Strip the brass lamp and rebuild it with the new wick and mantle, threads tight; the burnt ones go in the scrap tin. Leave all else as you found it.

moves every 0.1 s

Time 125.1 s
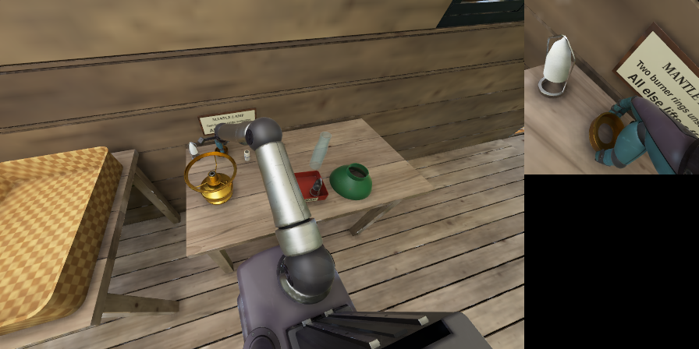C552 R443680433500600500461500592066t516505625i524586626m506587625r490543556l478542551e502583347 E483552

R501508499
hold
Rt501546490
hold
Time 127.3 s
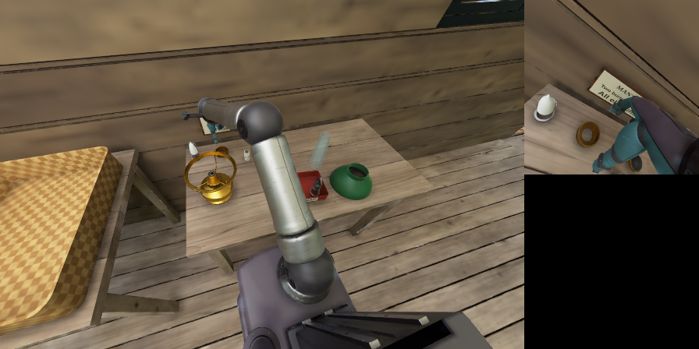C552 R443642425500600500488500599093t515493624i524600626m506600626r490541566l478540559e500563332 E483552

R505435453500524500500
R506442445500525500500l501499501
R506451436500525500500e500466450
R507461430500525499500
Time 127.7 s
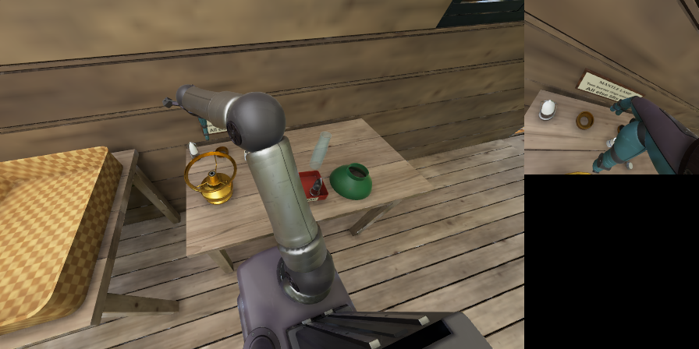C552 R445623407499600501517500599093t515493624i524600626m506600626r490540566l479539560e498550315 E483552

R507474425499525499500
R508487422499525499500
R507503422499524499500
R508517427500523499500
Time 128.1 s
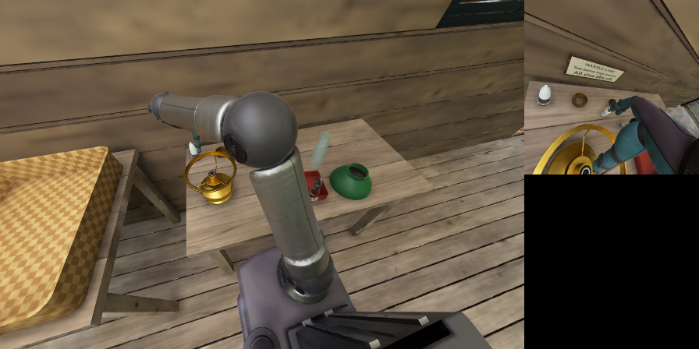C552 R446620381499600500544500590093t515493624i524600626m506600626r490540566l479539560e500542299 E483552

R506531441500518499500
R505540457499513499500
R503540475499507500500
R502533488
